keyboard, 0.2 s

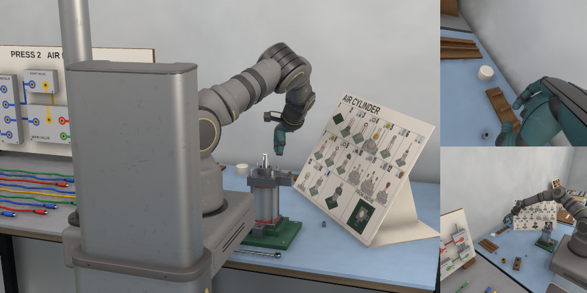R 148 525 1749, -18 98 -1, -6 0 100, 12, tips 14 22 91, 15 57 92, 5 36 63. Base. Camera 1414, -1 27 96, 100 2 0

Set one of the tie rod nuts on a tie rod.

> f26
